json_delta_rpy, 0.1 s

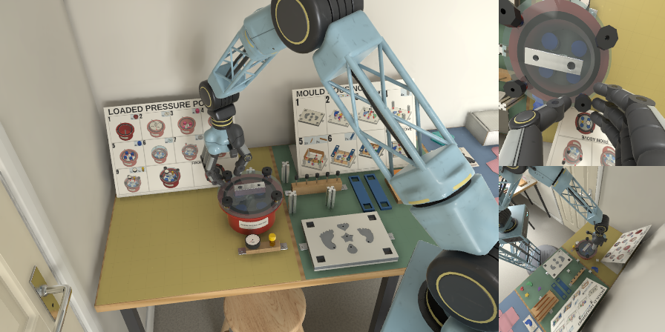R 745 -240 144, 0 0 -100, 65 76 0, 36, tips 0 -31 176, 30 28 178, 0 28 178, -30 28 178. Camera 137 536 974, 43 -64 -64, -85 -53 -4

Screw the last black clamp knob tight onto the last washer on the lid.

{"arm": {"position": {"x": -0.2, "y": -0.5, "z": 0.1}, "rotation": {"roll": 0.0, "pitch": 0.0, "yaw": -2.7}, "grip": 0.11, "thumb": {"thumb_x": 0.0, "thumb_y": 3.8, "thumb_z": 0.0}, "index": {"index_x": 0.0, "index_y": -3.7, "index_z": 0.0}, "middle": {"middle_x": 0.0, "middle_y": -3.9, "middle_z": 0.0}, "ring": {"ring_x": 0.0, "ring_y": -3.1, "ring_z": 0.0}}}
